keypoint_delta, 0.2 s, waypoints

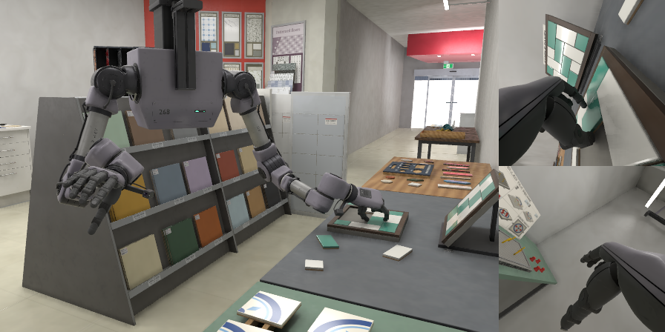R -312 242 772, -23 61 -76, 25 -72 -65, 96, tips 15 -12 123, 26 105 124, 5 106 125, -16 106 122, -40 102 103. L 446 427 1354, 42 75 52, -90 26 35, 31, tips 13 -13 124, 23 -73 126, 5 -44 63, -12 -42 56, -28 -40 51. Base. Camera 467, 0 18 98, 100 -1 0

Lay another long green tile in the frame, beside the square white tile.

R500499500 L500500501495500501503498498t500502500i500498500m500499500r500500500l500500500 B500500500
